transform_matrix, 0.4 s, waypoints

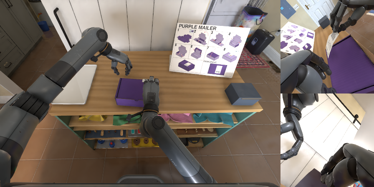R 538 -42 1010, 90 -10 -42, 42 -3 91, 0, tips 17 39 123, 24 51 125, 6 51 125, -13 47 120. L 633 97 986, 0 0 -100, -11 99 0, 30, tips 17 -24 124, 26 -70 125, 6 -70 125, -15 -71 121. Base. Head 0 53. Camera 125 0 1465, 61 0 -80, 0 -100 0
right matrix: 0.105 0.421 0.901 0.538 0.994 -0.034 -0.100 -0.042 -0.012 0.906 -0.422 1.010; gripper: 0.000; thumb: 0.017 0.039 0.123; index: 0.024 0.051 0.125; middle: 0.006 0.051 0.125; ring: -0.013 0.047 0.120
left matrix: -0.994 -0.111 -0.001 0.633 -0.111 0.994 0.005 0.097 0.000 0.005 -1.000 0.986; gripper: 0.030; thumb: 0.017 -0.024 0.124; index: 0.026 -0.070 0.125; middle: 0.006 -0.070 0.125; ring: -0.015 -0.071 0.121
base: 0.000 0.000 0.000
head: 0.000 0.919

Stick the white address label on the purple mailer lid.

right matrix: 0.102 0.424 0.900 0.541 0.995 -0.033 -0.097 -0.003 -0.011 0.905 -0.425 1.000; thumb: 0.019 0.053 0.118; index: 0.023 0.044 0.122; middle: 0.006 0.046 0.122
left matrix: -0.994 -0.111 -0.001 0.633 -0.111 0.994 0.004 0.097 0.000 0.004 -1.000 0.986; thumb: 0.016 -0.023 0.123; index: 0.025 -0.070 0.125; middle: 0.006 -0.069 0.124
